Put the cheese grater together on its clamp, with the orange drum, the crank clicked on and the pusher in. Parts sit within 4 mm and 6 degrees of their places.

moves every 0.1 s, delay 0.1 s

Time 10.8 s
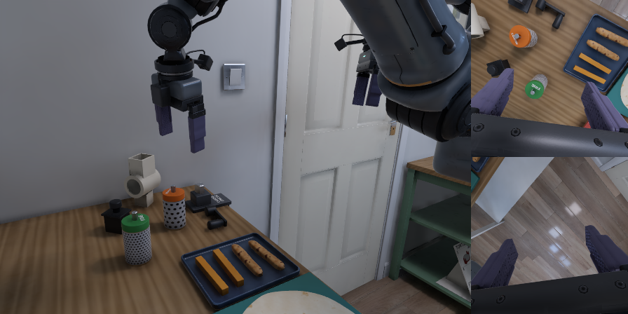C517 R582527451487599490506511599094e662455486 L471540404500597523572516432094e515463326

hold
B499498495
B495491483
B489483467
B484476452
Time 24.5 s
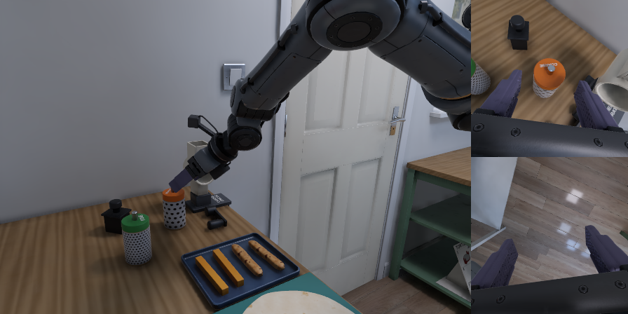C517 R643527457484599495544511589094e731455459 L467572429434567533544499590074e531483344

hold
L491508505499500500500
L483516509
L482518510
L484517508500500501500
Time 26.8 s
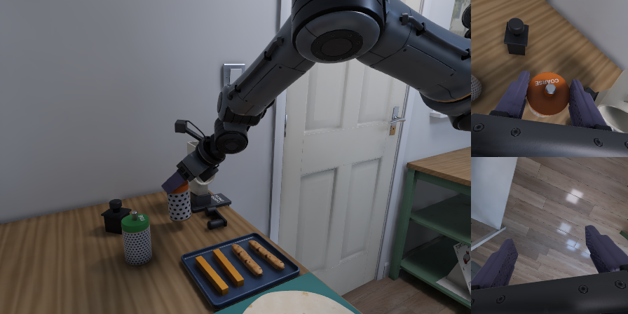C517 R643527457484599495544511589094e731455459 L464574430434567534532483593054e530486343

L525498491527476484500
L521500495526475483500
L519501496526475482500
L517502497526475482500
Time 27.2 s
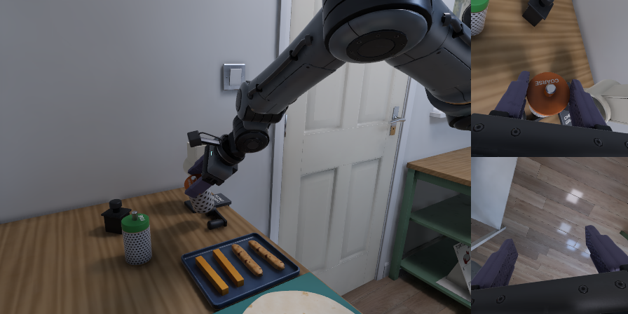C517 R643527457484599495544511589094e731455459 L474573426438569538489444582054e535487334

L516503497525475482500
L516503498524475482500e506513487
L515504500524475482500
L515504501524475481500
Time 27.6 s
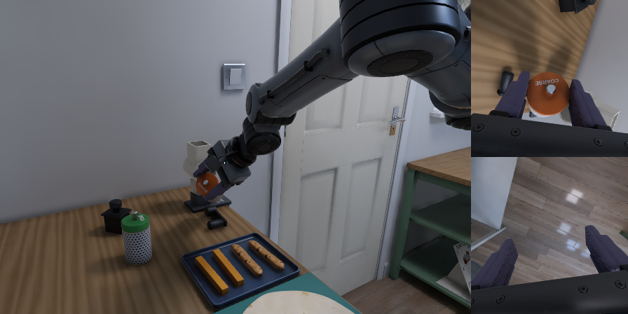C517 R643527457484599495544511589094e731455459 L482574425442570542446429545054e537493329

L515504500524475481500
L514505501523475480500
L513506503522475480500
L513506503522474480500
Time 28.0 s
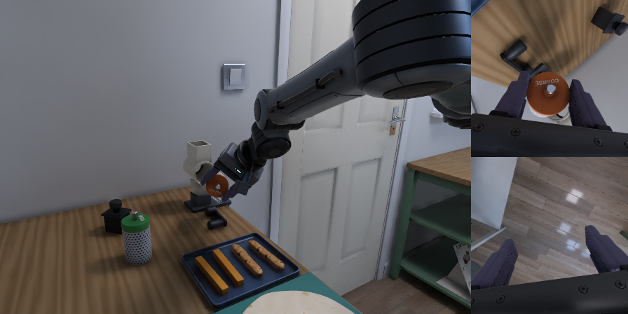C517 R643527457484599495544511589094e731455459 L488576426447571545418443494054e539497325

L512505504521475481500e503515493
L507505506516481485500
L502503509510488490500
L499501506
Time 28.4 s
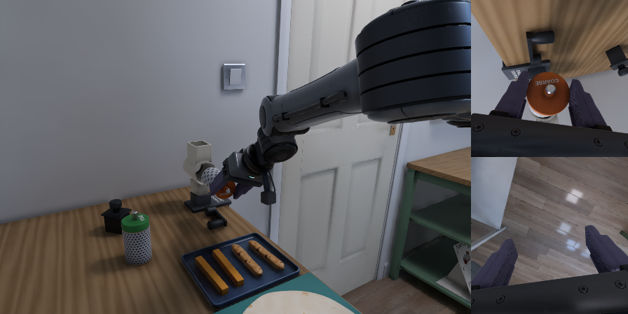C517 R644527457484599495544511589094e731455459 L492579428450572548416471454054e539502324

L499499502501499499500
L500500500
hold
L499500502
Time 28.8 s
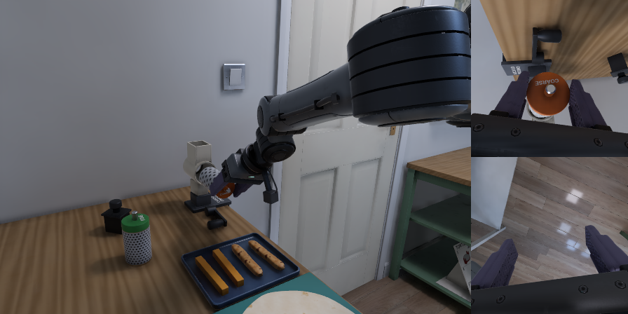C517 R643527457484599495544511589094e731455459 L492579429450572548416474452054e538502325

L496499507501500501500
L493499512
L492500515
L491500516
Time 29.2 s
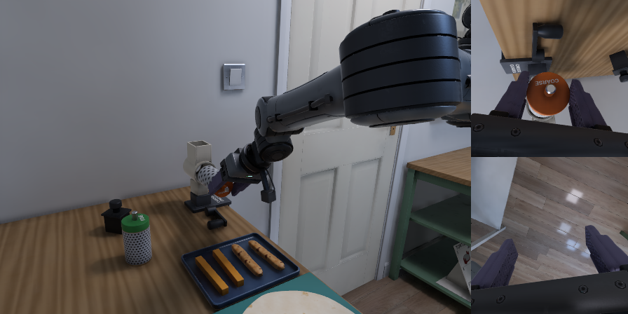C517 R643527457484599495544511589094e731455459 L490579433450571549417474451054e535503329

L488499520
L485499526
L483499529
L484500527
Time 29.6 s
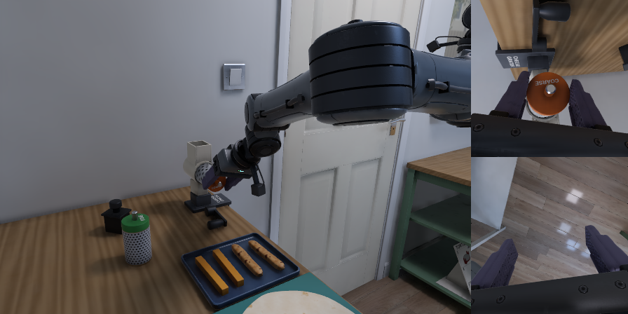C517 R643527457484599495544511589094e731455459 L485579441450571548416474452054e530504336

L488500520
L493499512
L497499505
hold
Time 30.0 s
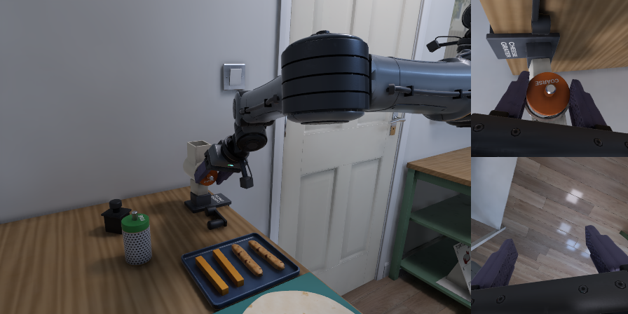C517 R643527457484599495544511589094e731455459 L480579450450572548417474451054e524506345

hold
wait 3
L499500499
hold
hold
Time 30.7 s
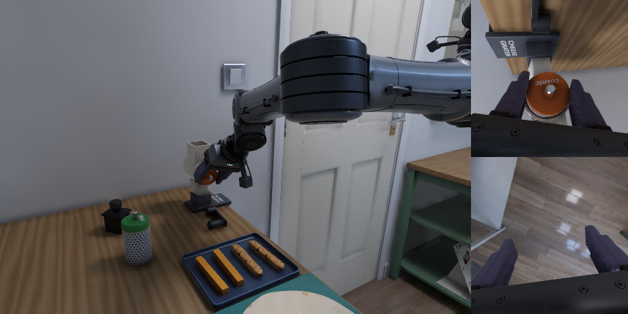C517 R643527457484599495544511589094e731455459 L479579450450571548417474451054e525506345

hold
L500500500500500500520
hold
hold
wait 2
